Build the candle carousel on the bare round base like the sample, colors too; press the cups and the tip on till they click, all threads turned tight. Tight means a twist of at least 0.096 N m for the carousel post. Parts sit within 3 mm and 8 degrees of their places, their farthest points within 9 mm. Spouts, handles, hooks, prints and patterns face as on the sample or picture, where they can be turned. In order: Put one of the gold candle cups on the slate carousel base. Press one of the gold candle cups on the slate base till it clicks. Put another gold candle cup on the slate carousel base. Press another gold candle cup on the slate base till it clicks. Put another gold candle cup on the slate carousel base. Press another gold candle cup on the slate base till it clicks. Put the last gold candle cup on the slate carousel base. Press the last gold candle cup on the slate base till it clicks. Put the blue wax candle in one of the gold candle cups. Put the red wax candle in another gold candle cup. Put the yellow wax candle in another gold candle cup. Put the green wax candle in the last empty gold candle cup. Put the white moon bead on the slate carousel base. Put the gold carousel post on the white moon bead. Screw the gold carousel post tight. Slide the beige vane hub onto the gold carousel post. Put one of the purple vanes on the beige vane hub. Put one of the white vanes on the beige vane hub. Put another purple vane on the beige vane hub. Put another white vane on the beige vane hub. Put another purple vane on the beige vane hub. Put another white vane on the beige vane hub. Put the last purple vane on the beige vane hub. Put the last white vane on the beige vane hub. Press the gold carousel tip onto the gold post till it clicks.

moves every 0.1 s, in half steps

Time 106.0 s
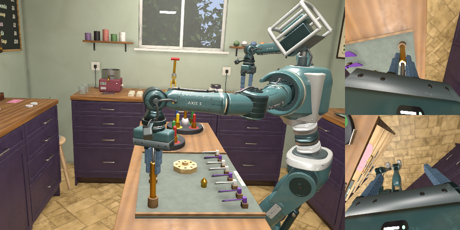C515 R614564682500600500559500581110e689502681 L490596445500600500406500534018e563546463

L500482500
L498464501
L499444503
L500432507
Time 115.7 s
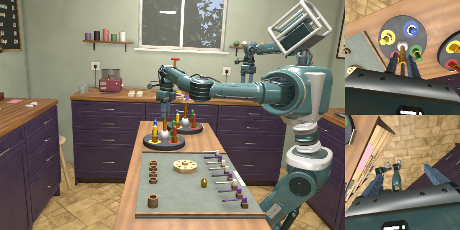C515 R614564682500600500559500581110e689501681 L495590587499600501547500588025e529545520

L501500502501388502500
L500500500500390500500e502496499
L500500500500388500500
L498498501500388500500
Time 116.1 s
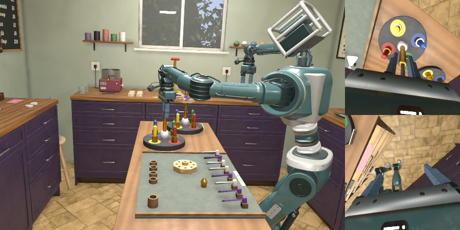C515 R614564682500600500559500581110e689502681 L495590587499600500458500591025e529544521

L499500503501390502500
L498500501501390502500
L500500500500392500500e499498503
L500500500500406500500
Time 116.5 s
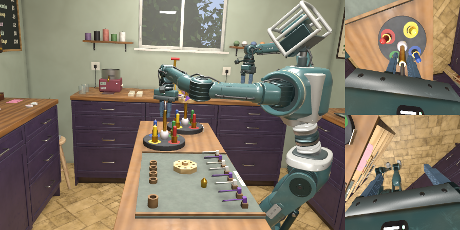C515 R614563682500600500559500581110e689501681 L495589587499600500409499542025e529545521

L501502502500432500488
L500502500500486500500
L500500500500540500500
L500498500500580500500e501498497
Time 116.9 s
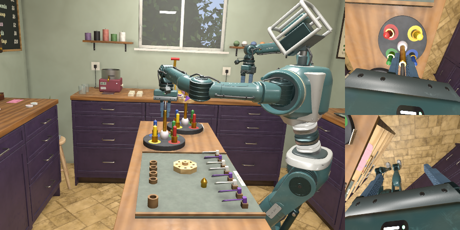C515 R614564682500600500559500581110e689501681 L495590587500600499402500519018e529545522

L500498500500602500500
L500500500500610500500
L500500500500610500500e501496497
L500500500500610500500
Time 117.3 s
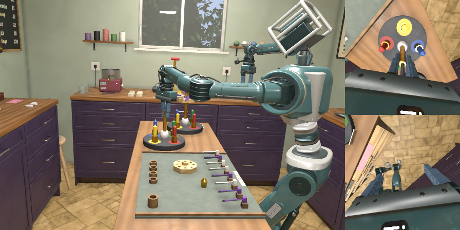C515 R614564682500600500559500581110e689501681 L495590587499600500435499576017e529545521

L500500500500612500500
L500500500500612500500
L500500500500612500500e501496497
L500500500499610498500
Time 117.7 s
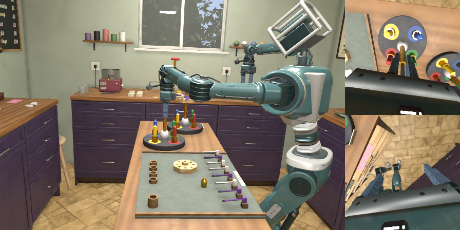C515 R614564682500600500559500581110e689501681 L495590587498600501520499598017e529545520

L500500500499610498500
L500500500500612500500
L498500501500612500500e500500500
L498500501500612500500
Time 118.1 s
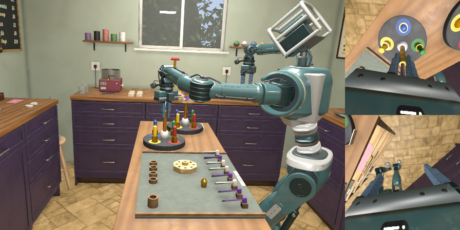C515 R614563682500600500559500581110e689502681 L495590587499600502585500553017e529545520

L498500501500612500500
L498500501500610500500e499496506
L498500501500610500500
L498500501500612500500
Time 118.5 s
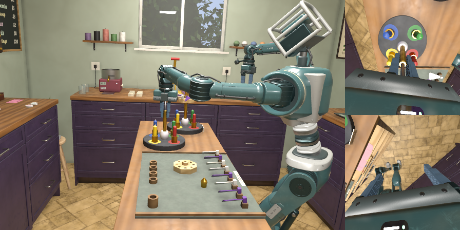C515 R614564682500600500559500581110e689502681 L495590587500600502597500475017e529545520

L501500502500612500500
L501500502500612500500e499496506
L501500502500612500500
L501500502500612500500
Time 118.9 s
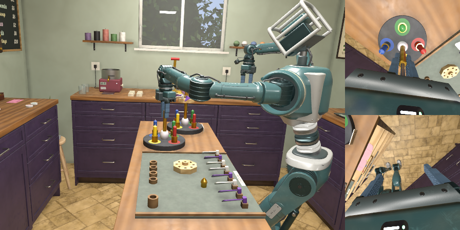C515 R614563682500600500559500581110e689501681 L495590587501600501557501418017e529545521

L501500502500610500500
L501500502500610500500e501496502
L501500502500610500500
L501500502500594500500
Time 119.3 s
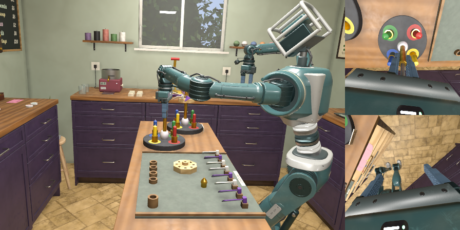C515 R614564682500600500559500581110e689502681 L495590587501600500470501404017e529545521

L500500500500572500500
L500500500500542500500
hold
hold
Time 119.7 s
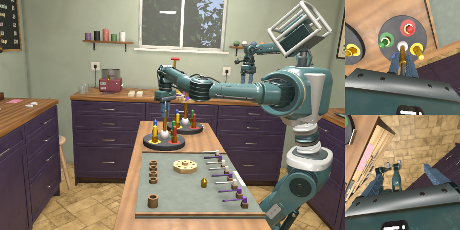C515 R614564682500600500559500581110e689502681 L495590587501600500439501420017e529545522

hold
L500500500500472500510
L500500500500442500508
L500500500500416500500e501494497
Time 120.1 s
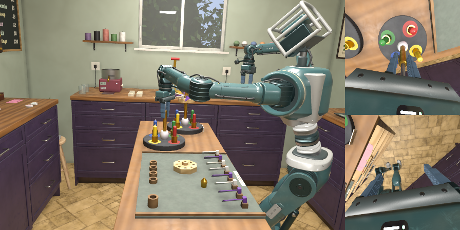C515 R614564682500600500559500581110e689502681 L495590587501600500457501410025e529545522

L499498498500400500500
L499498498500390500500
L502502499500388500500
L502502499498388501500e501500494
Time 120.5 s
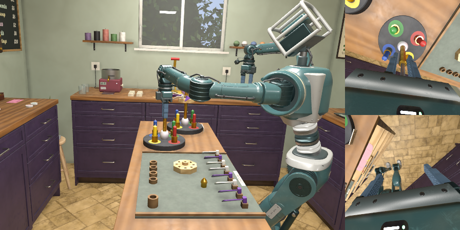C515 R614564682500600500559500581110e689502681 L495590587501600501531501405025e529545521

L500500500500388500500
L500498500500390500500
L499500498500390500500e501498497
L499500498500388500500
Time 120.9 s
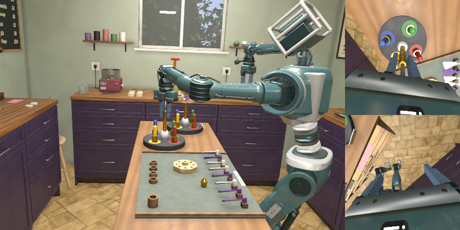C515 R614564682500600500559500581110e689501681 L495590587500600502585500448025e529545520

L502500499500388500500
L502500499500390500500e501496497
L500500500500388500500
L500498500500388500500
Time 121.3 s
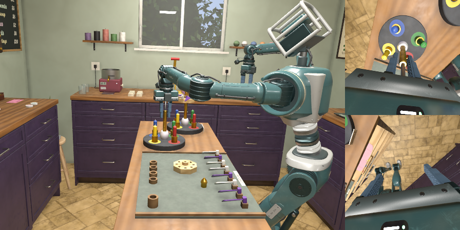C515 R614564682500600500559500581110e689502681 L495590587499600502593500536025e529544520

L503500501500388500500
L503500501500388500500e500500500
L501500502500390500500
L500500500500390500500
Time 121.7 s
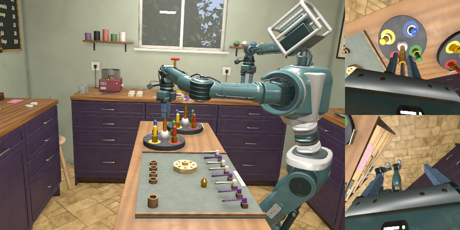C515 R614563682500600500559500581110e689501681 L495590587499600501546500589025e529545520

Re499500498 L500502500500388500500e501496502
L500500500500388500500
L501498502500388500500
L501500502500390500500
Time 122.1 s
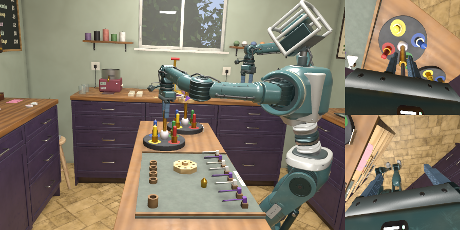C515 R614564682500600500559500581110e689501681 L495590587499600500468500595025e529545521

L498502501501388502500e499496503
L498500501501388502500
L498498501500392500500
L500500500500408500500
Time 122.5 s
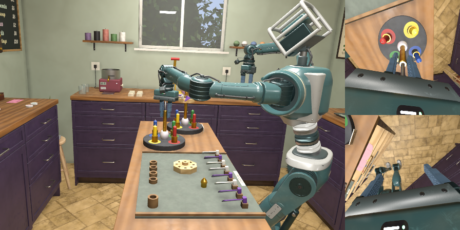C515 R614564682500600500559500581110e689501681 L495590587500600500406500533025e529544521

L500502500500432500488
L500500500500486500500
L500500500500540500500
L502500499500580500500e501494494
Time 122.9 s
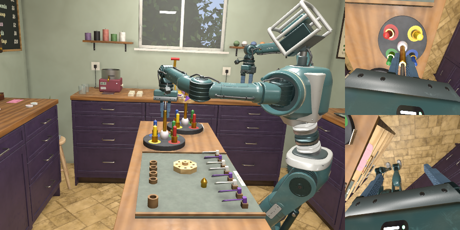C515 R614564682500600500559500581110e689501681 L495590587500600499402500519018e529545522

L502500499500600500500
L500500500500610500500
L500500500500612500500
L502500499500612500500e501496494
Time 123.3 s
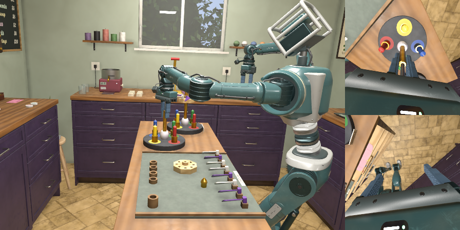C515 R614564682500600500559500581110e689501681 L495590587499600500443499582018e529545521

L502500499500610500500
L500500500500612500500
L500500500500612500500
L500500500500610500500e498498501
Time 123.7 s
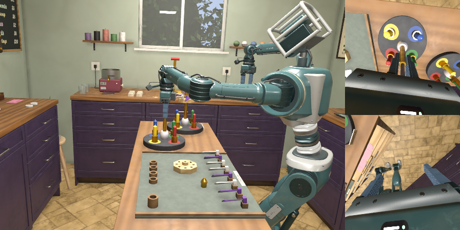C515 R614564682500600500559500581110e689502681 L495590587498600501510499599018e529545520

Re500500504 L500500500500610500500
L500500500500612500500
L500500500500612500500e500498500
L500500500500612500500
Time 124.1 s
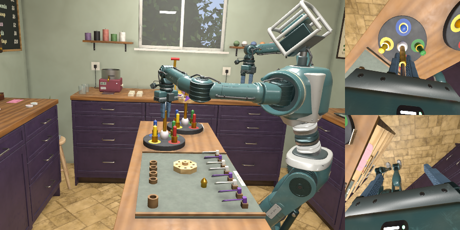C515 R614564682500600500559500581110e689502681 L495590587499600502579500561018e529545520

L500500500500612500500
L500500500498612501500
L500500500498612501500
L500500500500612500500e499494506
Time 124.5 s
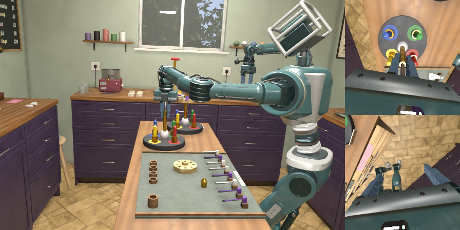C515 R614564682500600500559500581110e689502681 L495590587500600502599500485018e529545520

L500500500500610500500
L500500500498612501500
L500500500498612501500
L500500500500612500500
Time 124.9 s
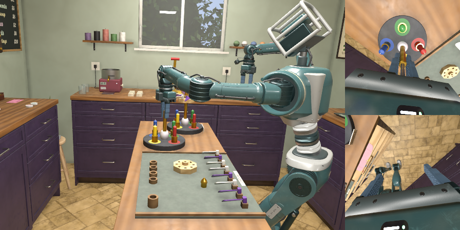C515 R614564682500600500559500581110e689502681 L495590587501600501548501412018e529545521

L500500500500610500500e499494506
L501500502500610500500
L501500502500608500500
L501500502500594500500
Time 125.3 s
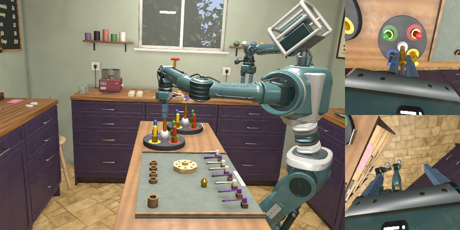C515 R614564682500600500559500581110e689502681 L495590587501600501480501402018e529545521

L500500500500574500500
L500500500500542500500
hold
L500500500500502500500
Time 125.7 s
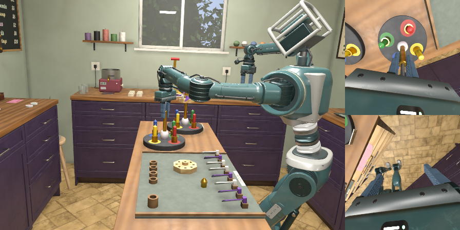C515 R614564682500600500559500581110e689502681 L495590587501600500440501420018e529545521

hold
L500500500500496500510
L500500500500472500507
L500500500500444500500e500494500
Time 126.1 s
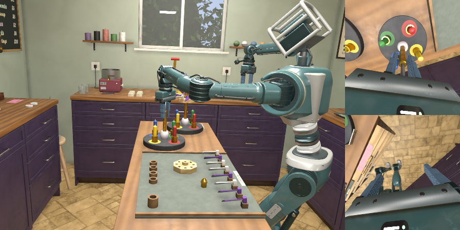C515 R614564682500600500559500581110e689502681 L495590587501600500451501413025e529545521

L500500500500418500500
L499498498500400500500
L501500497500390500500
L500500500500388500500e501494497
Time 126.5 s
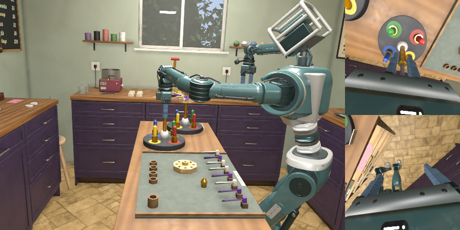C515 R614564682500600500559500581110e689502681 L495590587501600501522501402025e529545521

L500500500500388500500
L500498500500390500500
L502500499500390500500
L501502497500388500500
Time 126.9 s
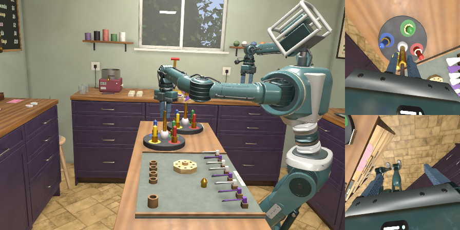C515 R614564682500600500559500581110e689502681 L495590587500600502586501448025e529545520

L501502497500388500500e499498498
L500500500500390500500
L500500500500388500500
L502502499500388500500e500500500
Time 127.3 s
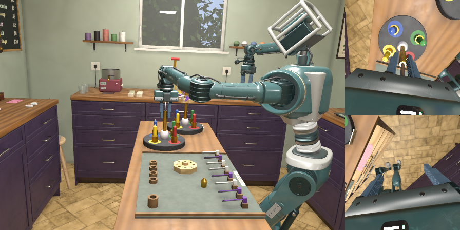C515 R614564682500600500559500581110e689501681 L495590587499600502596500527025e529545520

L503500501500388500500
L501498502500388500500
L501498502500390500500e501494502
L500500500500390500500
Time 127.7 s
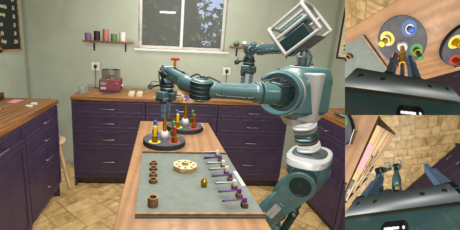C515 R614564682500600500559500581110e689502681 L496590587499600501547500588025e529545520

L500500500500388500500
L500500500502388499500
L500500500500388500500
L500500500500390500500e499498503
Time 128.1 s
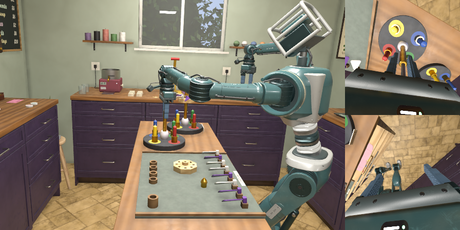C515 R614563682500600500559500581110e689502681 L496590587499600500478500597025e529545521

L499500503501388502500
L499500503501388502500
Re502500499 L500502500500390500500e499496503
L500500500500392500500
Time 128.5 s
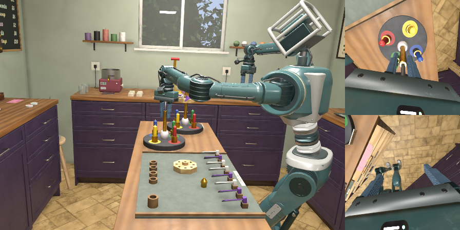C515 R614564682500600500559500581110e689502681 L495590587499600500409500542025e529545521

L500498500500406500500
L500500500500432500488
L498500501500486500500
L500500500500540500500
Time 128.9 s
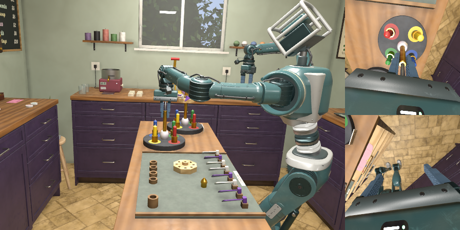C515 R614564682500600500559500581110e689501681 L495590587500600499401500513018e529545521

L503500501500580500500e501496497
L502500499500602500500
L502500499500610500500
L502500499500612500500
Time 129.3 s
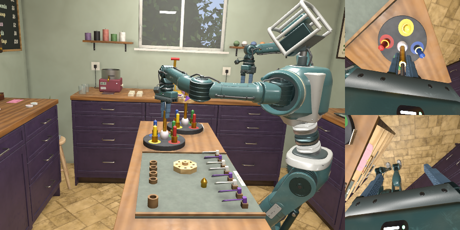C515 R614564682500600500559500581110e689501681 L495590587499600500434499575017e529545521

Re502500499 L502500499500612500500e501496497
L502500499500612500500
L502500499500612500500
L502500499500610500500
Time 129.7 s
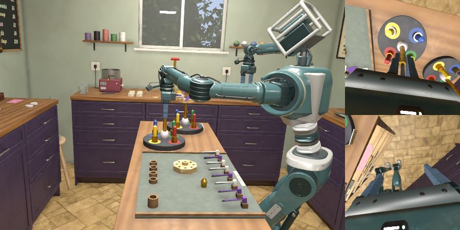C515 R614564682500600500559500581110e689501681 L495590587499600501510499599017e529545520

L502500499500612500500e498500501
L502500499500612500500
L502500499500610500500
L502500499498610501500e499498503
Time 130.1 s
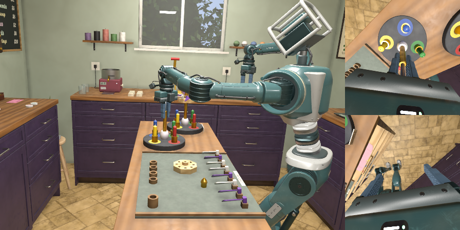C515 R614564682500600500559500581110e689501681 L495590587499600502579500562017e529545520

L502500499498612501500
L500500500500612500500
L500500500500612500500
L500500500500612500500e501496502
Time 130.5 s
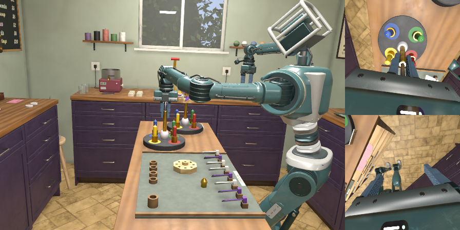C515 R614564682500600500559500581110e689501681 L495590587500600502600500495017e529545520

L500500500500612500500
L500500500500612500500
L500500500500612500500
L500500500500610500500e499498503
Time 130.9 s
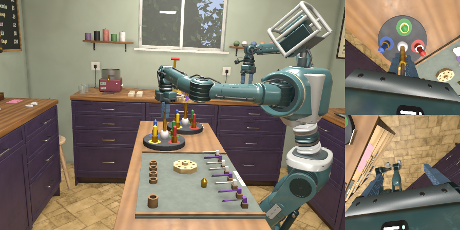C515 R614563682500600500559500581110e689502681 L495590587501600502565501424017e529545520

L500500500500610500500
L500500500500612500500
L501500502500612500500e501494502
L501500502500608500500
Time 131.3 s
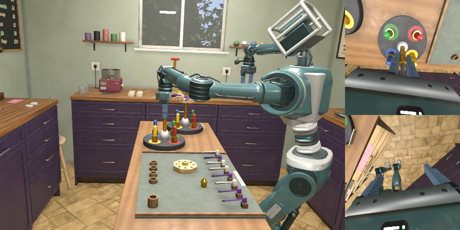C515 R614564682500600500559500581110e689501681 L495590587501600501480501402017e529545521

L501500502500594500500
L502500499500574500500
L502500499500542500500
hold
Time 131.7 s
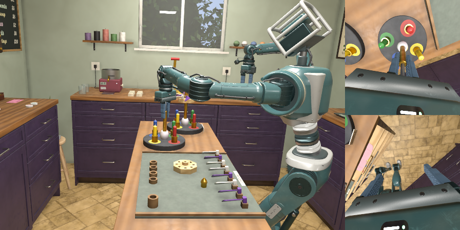C515 R614564682500600500559500581110e689501681 L495590587501600500440501420017e529545521

hold
hold
L500500500500472500510
L500500500500442500508
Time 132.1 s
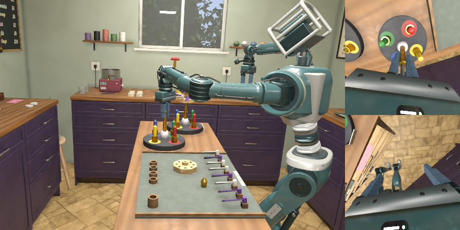C515 R614564682500600500559500581110e689501681 L495590587501600500450501413022e529545521

L500500500500416500500
L500500500500398500500e501496497
L499500498500390500500
L499500498500390500500
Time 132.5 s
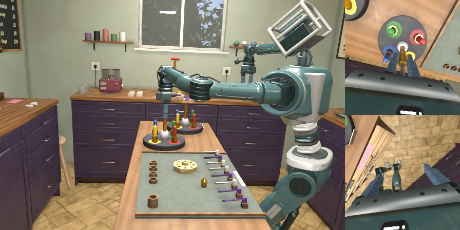C515 R614564682500600500559500581110e689501681 L495590587501600501521501402025e529545521

L502500499500388500500
L502500499500388500500e501494494
L500500500500390500500
L499500498500388500500
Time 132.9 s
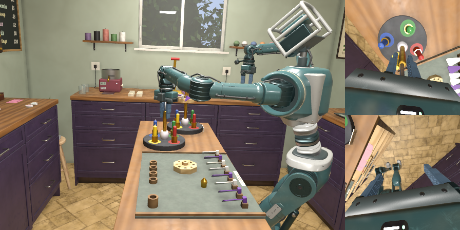C515 R614564682500600500559500581110e689502681 L495590587500600502586501448025e529545520

L500500500500388500500
L502500499500388500500
L502500499500390500500e498498501
L500500500500390500500
